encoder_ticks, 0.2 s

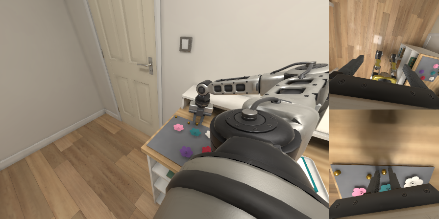R joints 75 116 -96 106 91 -69 64, 202 -568 26, 0 0 -100, -97 -26 0, 24. L joints 150 22 -120 84 -36 97 -130, 390 106 395, 0 0 -100, 0 -100 0, 110. Torso joints 377. Base. Head -56 35. Camera 89 -73 447, 46 -68 -57, -83 -56 0
2898,3367,953,3251,3087,1265,2777,24,3758,2296,687,3001,1633,3152,572,110,377,0,0,2048,1411,2447

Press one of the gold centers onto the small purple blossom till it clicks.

2898,3368,953,3254,3087,1265,2779,24,3758,2296,688,3001,1633,3152,572,110,377,0,0,2048,1412,2447
